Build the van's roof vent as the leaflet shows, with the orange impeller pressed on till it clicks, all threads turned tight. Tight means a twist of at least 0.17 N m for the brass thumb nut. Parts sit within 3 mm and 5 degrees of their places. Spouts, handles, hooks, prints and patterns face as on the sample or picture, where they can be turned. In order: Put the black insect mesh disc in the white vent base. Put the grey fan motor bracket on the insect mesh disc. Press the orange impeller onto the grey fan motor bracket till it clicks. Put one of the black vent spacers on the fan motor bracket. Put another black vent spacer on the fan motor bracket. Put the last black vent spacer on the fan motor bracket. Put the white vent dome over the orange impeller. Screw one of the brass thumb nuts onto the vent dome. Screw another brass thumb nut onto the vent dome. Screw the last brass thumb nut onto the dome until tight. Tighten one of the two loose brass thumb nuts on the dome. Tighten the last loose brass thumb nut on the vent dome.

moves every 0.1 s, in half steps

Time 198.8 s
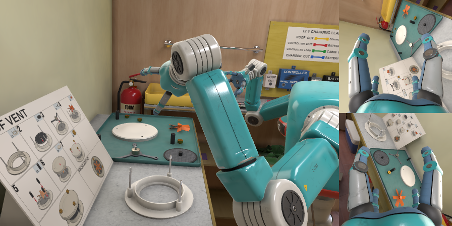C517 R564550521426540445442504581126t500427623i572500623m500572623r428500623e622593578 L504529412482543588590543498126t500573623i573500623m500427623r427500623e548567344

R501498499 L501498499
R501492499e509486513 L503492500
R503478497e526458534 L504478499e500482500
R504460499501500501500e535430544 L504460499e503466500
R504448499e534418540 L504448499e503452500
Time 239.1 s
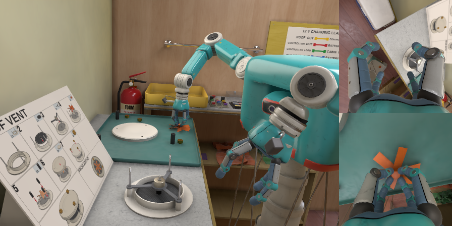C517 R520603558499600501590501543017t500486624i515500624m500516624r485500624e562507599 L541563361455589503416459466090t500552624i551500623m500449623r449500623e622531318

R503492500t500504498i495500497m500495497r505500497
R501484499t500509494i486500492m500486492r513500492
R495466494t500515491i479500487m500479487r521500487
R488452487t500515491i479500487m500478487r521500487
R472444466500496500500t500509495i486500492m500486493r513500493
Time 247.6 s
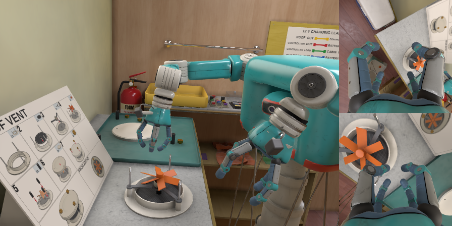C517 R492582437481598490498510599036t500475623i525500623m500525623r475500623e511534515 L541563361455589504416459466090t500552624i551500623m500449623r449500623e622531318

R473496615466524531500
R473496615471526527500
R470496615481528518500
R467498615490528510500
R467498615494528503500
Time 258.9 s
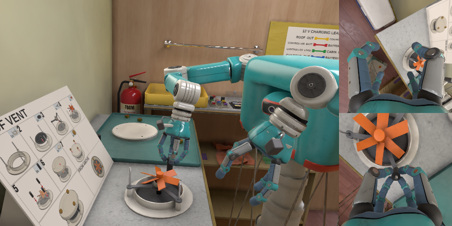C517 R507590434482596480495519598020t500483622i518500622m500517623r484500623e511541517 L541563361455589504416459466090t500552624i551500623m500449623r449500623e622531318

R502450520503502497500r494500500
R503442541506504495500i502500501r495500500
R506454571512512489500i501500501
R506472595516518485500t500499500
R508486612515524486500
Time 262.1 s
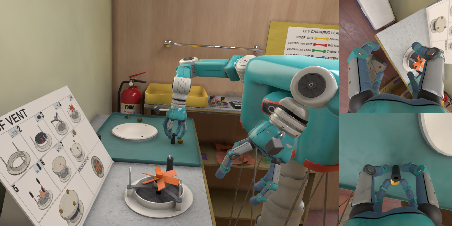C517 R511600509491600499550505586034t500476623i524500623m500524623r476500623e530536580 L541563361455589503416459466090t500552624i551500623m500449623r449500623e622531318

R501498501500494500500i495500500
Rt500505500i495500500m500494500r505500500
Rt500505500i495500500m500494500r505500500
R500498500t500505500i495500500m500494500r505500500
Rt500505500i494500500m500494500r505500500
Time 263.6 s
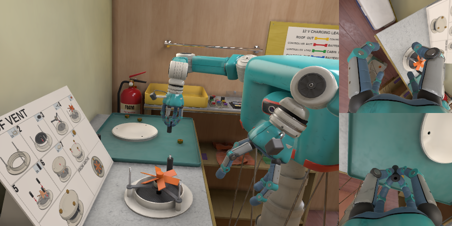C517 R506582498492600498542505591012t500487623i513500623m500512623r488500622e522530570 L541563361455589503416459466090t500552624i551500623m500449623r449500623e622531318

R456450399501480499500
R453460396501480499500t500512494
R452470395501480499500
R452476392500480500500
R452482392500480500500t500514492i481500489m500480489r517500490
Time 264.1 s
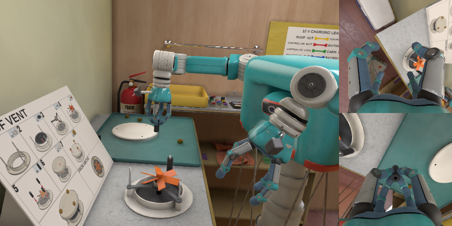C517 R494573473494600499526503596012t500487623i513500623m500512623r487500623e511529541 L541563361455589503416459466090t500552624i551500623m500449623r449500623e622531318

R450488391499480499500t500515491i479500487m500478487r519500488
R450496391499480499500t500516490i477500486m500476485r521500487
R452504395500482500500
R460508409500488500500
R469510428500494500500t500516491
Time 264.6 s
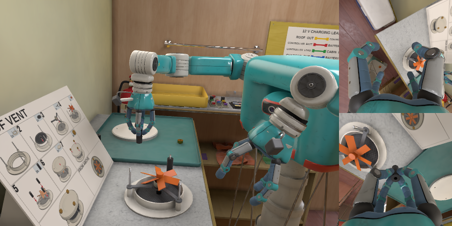C517 R480572442496600498508502600012t500487623i513500623m500512623r488500622e512527509 L541563361455589503416459466090t500552624i551500623m500449623r449500623e622531318

R480506461
hold
Rt500514493i480500489m500479488r518500490
R501498501499500501500t500511494i484500491m500482490r515500492
Rt500512494 B500500501
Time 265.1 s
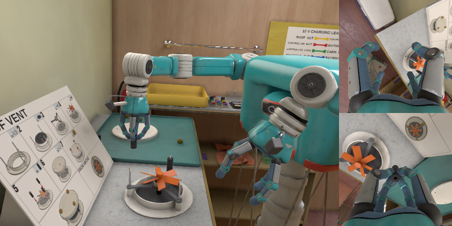C517 R478573437496600498507503600012t500487623i513500623m500512624r487500623e514526501 L541563361455589503416459466090t500552624i551500623m500449623r449500623e622531318

B502500511
B506500528
B510501546
R502496496 L503498497 B511502553
R500498497 B510504547
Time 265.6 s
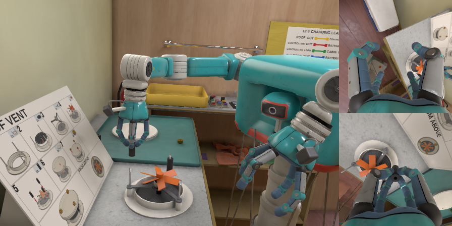C517 R478573423496600497498503600012t500487623i513500623m500512624r487500623e507526489 L548563354455589499419459458090t500552624i551500623m500449623r449500623e636531319

B508506531
B504508510
R500498506 L498496504
hold
hold
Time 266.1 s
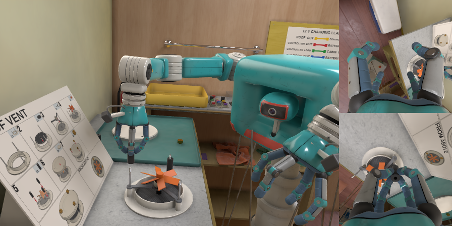C517 R479573413496600497490503599012t500487623i513500623m500512624r487500623e503526483 L554563349455589496423459452090t500552624i551500623m500449623r449500623e641531320

L501498499
hold
hold
hold
R501496499 B500500500
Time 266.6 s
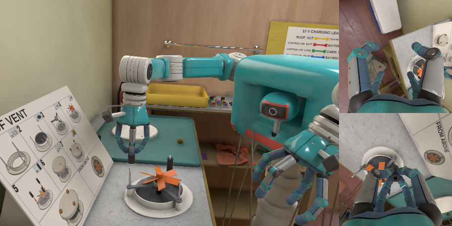C517 R479574413496600497490503599012t500487623i513500623m500512624r487500623e504527483 L554563349455589496423459452090t500552624i551500623m500449623r449500623e642531320

R500498494
R500498492500500503500
R498498491
R497498494501500501500
hold
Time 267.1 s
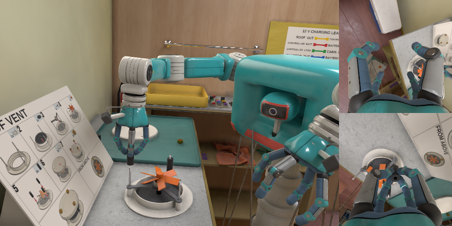C517 R478574411495600497490502600012t500487623i513500623m500512624r487500623e505526481 L554563349455589496423459452090t500552624i551500623m500449623r449500623e642531320

R503496500
hold
hold
R501500501
R501502501
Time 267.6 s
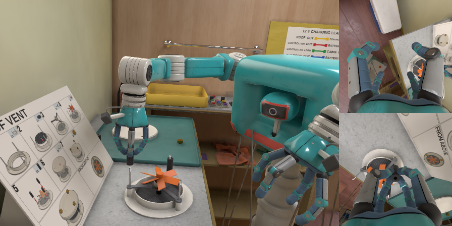C517 R478574411495600497490502600012t500487623i513500623m500512624r487500623e505526480 L554563349455589496423459452090t500552624i551500623m500449623r449500623e642531320

R501506501
R503510500
R503514500
R501516501
R501518501
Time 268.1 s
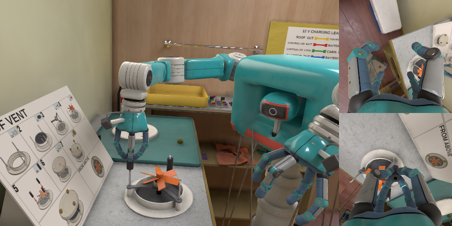C517 R478578411495600497490502600012t500487623i513500623m500512624r487500623e505528480 L554563349455589496423459452090t500552624i551500623m500449623r449500623e642531320

R501516501499500501500
R500512500t500513493i484499492m501483491r515499492
R500510500i484499492r515499492
Ri484499492r515499492
Ri483499491r515499492
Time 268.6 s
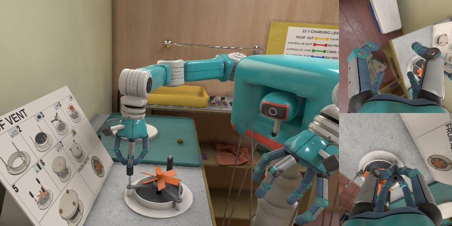C517 R478582411494600497490503599012t500487623i513500623m500513624r487500623e505530481 L554563349455589496423459452090t500552624i551500623m500449623r449500623e642531320

R501496501i483499491r515499492
Ri483499491m501482490r515499492
R501498501i484499491m501482490r515499492
R501502501i484499491r515499492
R501510501i483499491r515499492
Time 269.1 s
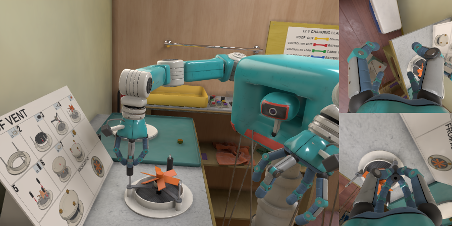C517 R478582411494600497490503599012t500487623i513500623m500513624r487500623e505531481 L554563349455589496423459452090t500552624i551500623m500449623r449500623e642531320

R503520500i484499491r515499492
R503528500i484499491r515499492
R501530499i484499491r515499492
R501530501i484499491m501482490r515499492
R501522501i484499491m501482490r515499492
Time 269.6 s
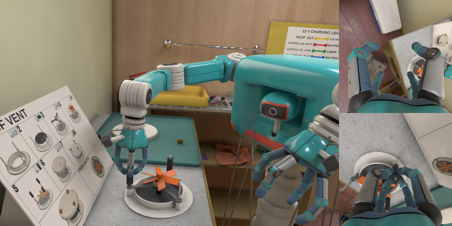C517 R478590411494600497490503599012t500487623i513500623m500513624r487500623e505535481 L554563349455589496423459452090t500552624i551500623m500449623r449500623e642531320

R500512500i484499491m501482490r515499492
R501504499i484499491m501482490r515499492
R503500500i484499491m501482490r515499492
Rt500514492i482499490m501480489r517499490
Rt500515491i479499488m501478487r519499489
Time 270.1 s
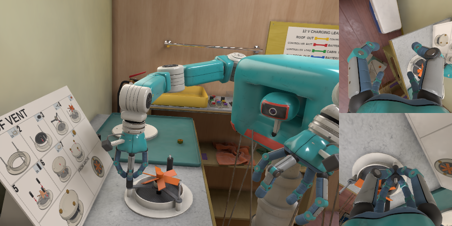C517 R478591411494600497490503599012t500487623i513500623m500513624r487500623e506535481 L554563349455589496423459452090t500552624i551500623m500449623r449500623e642531320

Rt500512493i483499491m501482490r516499491
R501500501499504499500t500504498i494500497m500494497r505500497
Rt500499500i501500500m500501500r499500500
Rt500498500i502500500m500502500r498500500
R501498501500498500500t500497500i503500500m500503500r497500500
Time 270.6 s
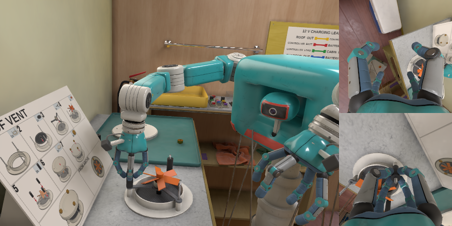C517 R478591411495600496492503600015t500485623i515500624m500514624r486500623e505536481 L554563349455589496423459452090t500552624i551500623m500449623r449500623e642531320

R501488501t500496500i504500500m500504500r496500500
R500474503501498501500t500493500i507500499m500508499r493500500
R495454513t500495500i505500500
R490444528497502503500m500504500
R481450556490506510500
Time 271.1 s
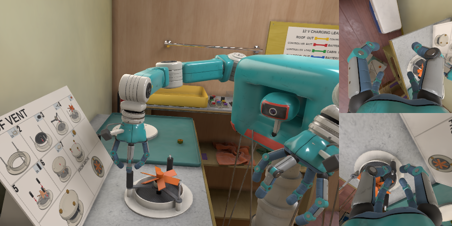C517 R477584413493600496491503600030t500478623i521500623m500522623r479500623e503532484 L554563348455589496423459452090t500552624i551500623m500449623r449500623e642531320

R474466578484512518500
R470482591475518529500
R472492594469520534500
R472498597469522531500
R469500599471524524500
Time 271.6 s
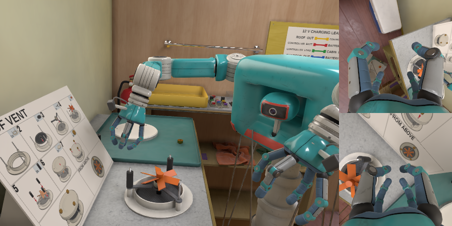C517 R469580436467592477503525597030t500478623i521500623m500522624r478500623e494532520 L554563349455589496423459452090t500552624i551500623m500449623r449500623e642531320

R468502603481526515500
R465504606490526507500
R460508607496528501500
R460512610497528500500
R462512609499528501500
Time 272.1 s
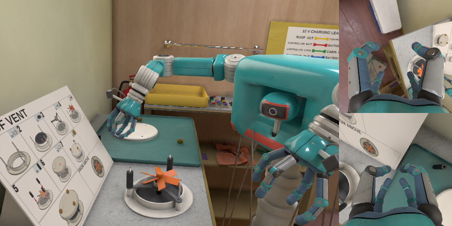C517 R458582465455586478524536590030t500478623i521500623m500522624r478500623e499532547 L554563349455589496423459452090t500552624i551500623m500449623r449500623e642531320

R462514609500528500500
R462518606500528500500
R462520603501524501500
R468518589503516503500
R476516571503510503500
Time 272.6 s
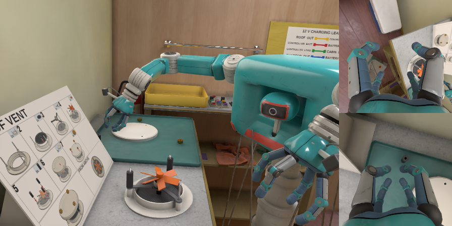C517 R448587493450586489543536583030t500478623i521500623m500522624r478500623e506530563 L554563349455589496423459452090t500552624i551500623m500449623r449500623e642531320

R486510540
hold
hold
hold
hold
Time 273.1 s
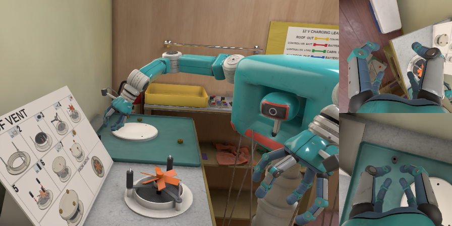C517 R446589498449585490545536582030t500478623i521500623m500522624r478500623e508530565 L554563349455589496423459452090t500552624i551500623m500449623r449500623e642531320

R496500498t500497500i503500500m500503500r497500501
R485502495501500499500
R473510492500500497500r497500500
R464516490500500497500
R464524490502500496500
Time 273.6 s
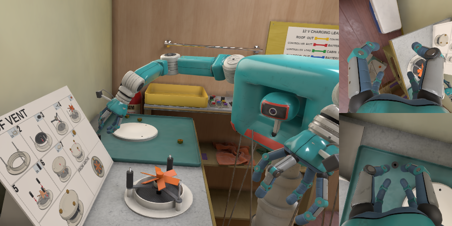C517 R441591496450586490545535582036t500475623i524500623m500525624r475500623e505532562 L554563349455589496423459452090t500552624i551500623m500449623r449500623e642531320

R471526492
R482528495
R492528500499500499500
R497524500
R500518500500500500500
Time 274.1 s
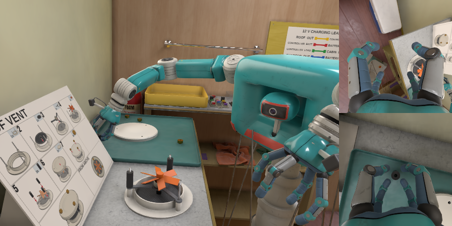C517 R436599495452587491546534582036t500475623i524500623m500525624r475500623e503537557 L554563349455589496423459452090t500552624i551500623m500449623r449500623e642531320

R503508500
hold
hold
hold
R500494500501498501500t500505500i494500500m500494500r505500500
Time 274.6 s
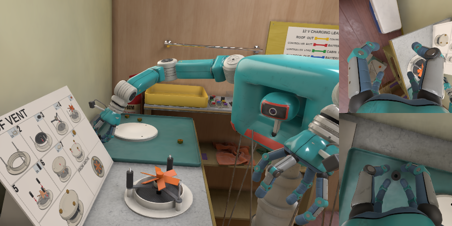C517 R436600495452587491546534582036t500475623i524500623m500525624r475500623e503538557 L554563349455589496423459452090t500552624i551500623m500449623r449500623e642531320

R499494501503496500500
Rt500505500i494500500m500494500
R501496501t500505500i494500499m500493499r505500500
Rt500505500i494500499m500494499r505500500
Rt500505500i494500500m500494500r505500500
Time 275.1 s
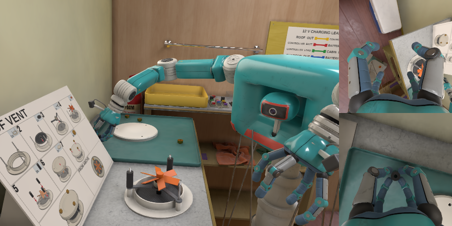C517 R436600495452587491544533584021t500482623i517500623m500517623r481500623e503537557 L554563349455589496423459452090t500552624i551500623m500449623r449500623e642531320

Rt500505500m500495500r505500500
Rt500501500i500500499m500500499r505500500
R501492501t500504498i495500497m500494497r504500498
R501482499t500510494i486500492m500486492r513500493
R509464489t500512493i482500491m500482490r516500490
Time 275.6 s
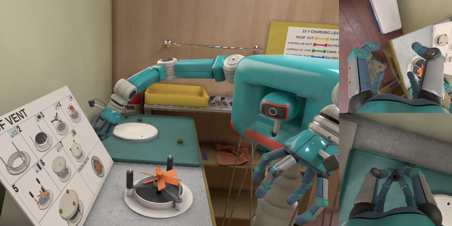C517 R436598495452588491544533583014t500486623i513500622m500514623r485500623e503537557 L554563349455589496423459452090t500552624i551500623m500449623r449500623e642531320

R521448478500498500500t500511494i484500492m500483491
R537438458501494501500r515500492
R552434438503488500500
R562440423504480496500e483474467
R567450416506476495500
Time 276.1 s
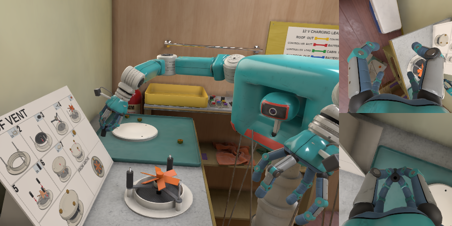C517 R447584482454588489537531588013t500487622i512500622m500513623r486500623e501531554 L554563349455589496423459452090t500552624i551500623m500449623r449500623e642531320

R570458411506472495500
R574466409506472495500
R574470409506472495500
R573474408505472493500
R574476407505470493500
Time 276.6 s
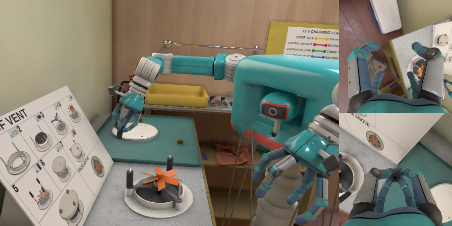C517 R466576457463591483515524596013t500487622i512500622m500513623r486500623e496529538 L554563349455589496423459452090t500552624i551500623m500449623r449500623e642531320

R574480407503470494500
R574484407503470494500
R576486408503472494500
R576488408503472494500
R574490407502470493500
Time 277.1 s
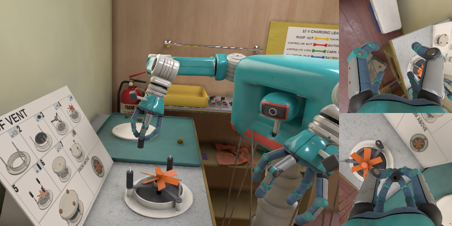C517 R486572432473594477490521597013t500487622i512500622m500513623r486500623e494529515 L554563349455589496423459452090t500552624i551500623m500449623r449500623e642531320

R573494405502470493500
R574498407502472493500
R577500407502476496500
R574502409500480497500
R564506422500486497500
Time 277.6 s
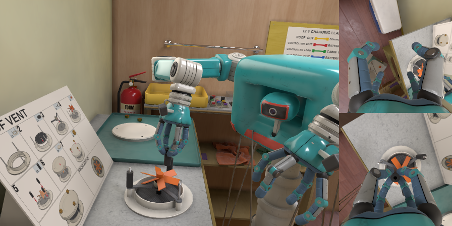C517 R506572406484595474468520593013t500487622i512500622m500513623r486500623e500529490 L554563349455589496423459452090t500552624i551500623m500449623r449500623e642531320

R550508440
R530502467499498499500
R512498489
hold
hold
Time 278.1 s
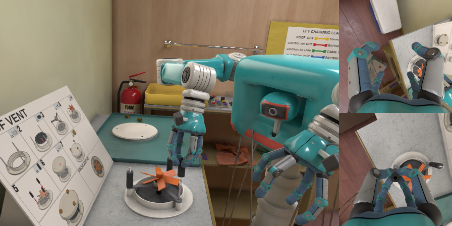C517 R512574398486595473465520592013t500487622i512500622m500513623r486500623e504529482 L554563349455589496423459452090t500552624i551500623m500449623r449500623e642531320

R500500503
R500504503501500501500t500510495i486501492r515501491
R501508504
R503512503503500500500i486501492r515501491
R501516501i486501493r515501492
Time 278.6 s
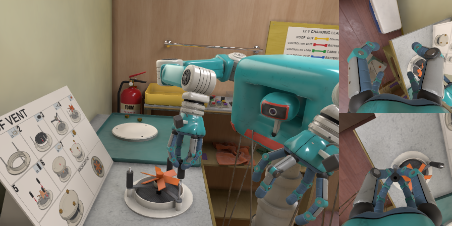C517 R512576398485596475465519592013t500487622i512500622m500513623r486500622e504530482 L554563349455589496423459452090t500552624i551500623m500449623r449500623e642531320

R501518501
R501518501
R503518500
R503516500
R501512501i485501492r515501491
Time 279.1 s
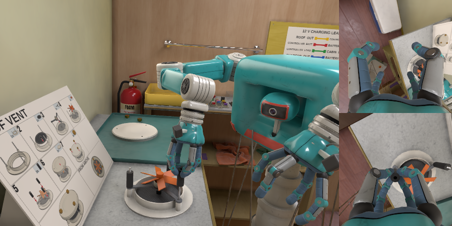C517 R512581398485596475465519592013t500487622i513500622m500513623r486500622e505533482 L554563349455589496423459452090t500552624i551500623m500449623r449500623e642531320

R501504501i485501492r515501491
Ri485501492r515501491
Ri485501493r515501492
Ri485501493r515501492
R501498501i485501492m501483491r515501492
